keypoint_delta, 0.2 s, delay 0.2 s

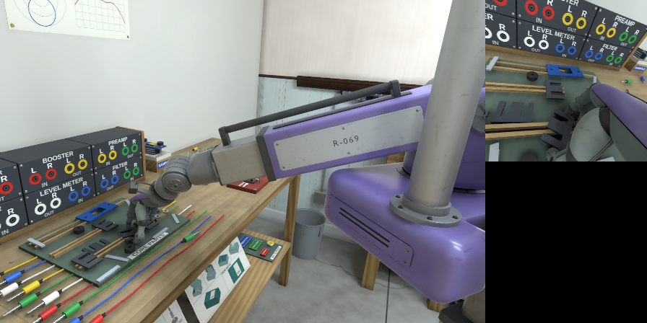R -260 442 702, -28 94 -19, -56 0 83, 35, tips 15 10 122, 15 84 123, 6 36 87, -8 31 78, -18 32 70. Base. Camera 466, 2 32 95, 100 -5 0

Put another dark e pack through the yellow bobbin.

R500501500497499504502499496t500504500i500496501m500500499r500500499l500500500 B500500500
